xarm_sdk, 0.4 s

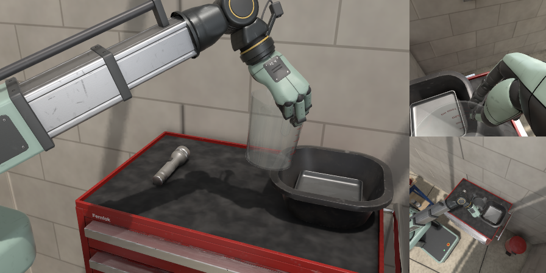R 539 512 257, 11 51 -85, 79 -57 -24, 0, tips 13 41 124, 21 54 125, 1 54 124, -10 42 56. Camera 649 -219 525, -35 84 -40, 92 38 0
arm.set_servo_cartesian([539.4, 512.1, 257.0, -164.2, -27.7, 46.7])
arm.set_gripper_position(0)
arm.move_thumb(13.1, 41.4, 124.2)
arm.move_index(21.1, 53.7, 125.5)
arm.move_middle(1.0, 53.7, 124.4)
arm.move_ring(-10.0, 42.2, 55.7)

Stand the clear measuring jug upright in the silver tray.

arm.set_servo_cartesian([639.2, 559.9, 256.3, -163.8, -28.0, 40.0])
arm.set_gripper_position(4)
arm.move_thumb(17.1, 70.4, 110.2)
arm.move_index(20.1, 37.7, 118.5)
arm.move_middle(4.7, 40.8, 117.3)
arm.move_ring(-10.0, 43.2, 55.7)
